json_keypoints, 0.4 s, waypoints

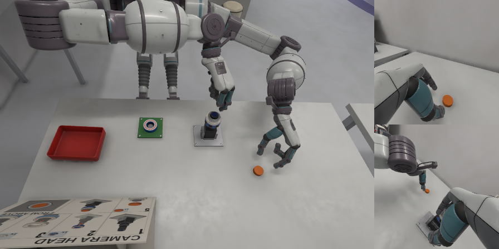R 582 252 152, 4 1 -100, 95 31 4, 33, tips 22 20 153, 22 93 154, 9 54 93. L 775 442 55, 38 -40 -84, -75 -67 -2, 31, tips 22 -22 153, 22 -93 155, 9 -54 93. Camera 1071 63 720, -56 10 -83, 6 100 8
{"right": {"points": [577.1, 251.3, 272.2, 556.7, 244.2, 151.2, 607.3, 260.7, 153.4], "thumb": [21.6, 19.7, 153.2], "index": [22.0, 92.6, 154.2], "middle": [8.5, 54.4, 92.9]}, "left": {"points": [729.7, 489.8, 155.6, 756.1, 424.8, 54.9, 794.0, 458.8, 55.9], "thumb": [21.6, -22.5, 153.1], "index": [21.7, -93.5, 154.9], "middle": [8.5, -54.2, 92.7]}}

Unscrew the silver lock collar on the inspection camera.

{"right": {"points": [615.6, 194.3, 273.4, 594.0, 187.3, 152.4, 646.0, 204.1, 154.5], "thumb": [21.5, 20.8, 153.2], "index": [21.0, 96.4, 154.9], "middle": [8.5, 54.4, 93.1]}, "left": {"points": [730.5, 487.8, 156.0, 756.5, 423.2, 54.9, 795.1, 456.8, 56.3], "thumb": [21.7, -22.8, 153.1], "index": [21.4, -93.8, 154.8], "middle": [8.5, -54.2, 92.9]}}
